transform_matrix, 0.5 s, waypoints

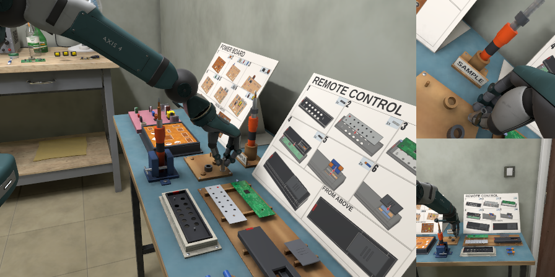R 671 190 40, 0 0 -100, 96 27 0, 2, tips 15 37 125, 25 54 126, 7 54 126. Base. Camera 614 -568 431, 2 92 -40, 100 -1 2
matrix: -0.270 0.963 -0.004 0.671 0.963 0.270 0.001 0.190 0.002 -0.003 -1.000 0.040; gripper: 0.002; thumb: 0.015 0.037 0.125; index: 0.025 0.054 0.126; middle: 0.007 0.054 0.126
base: 0.000 0.000 0.000

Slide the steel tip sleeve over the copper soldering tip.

matrix: -0.279 0.960 -0.002 0.650 0.960 0.279 0.002 0.188 0.002 -0.001 -1.000 0.137; gripper: 0.000; thumb: 0.016 0.045 0.122; index: 0.023 0.050 0.124; middle: 0.006 0.050 0.124
